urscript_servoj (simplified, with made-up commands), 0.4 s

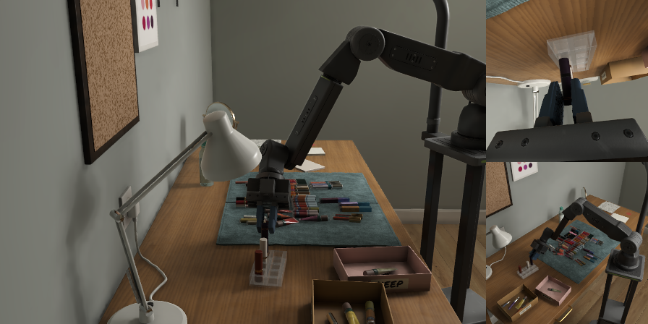R joints 13 65 88 -104 -45 38, 561 8 776, 32 63 -71, -89 46 0, 15. Camera 920 1005 1247, -28 -91 -29, -95 30 -1
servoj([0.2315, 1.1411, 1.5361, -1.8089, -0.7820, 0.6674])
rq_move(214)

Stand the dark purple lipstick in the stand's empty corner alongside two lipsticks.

servoj([0.2309, 1.1693, 1.5210, -1.7963, -0.7784, 0.6487])
rq_move(230)
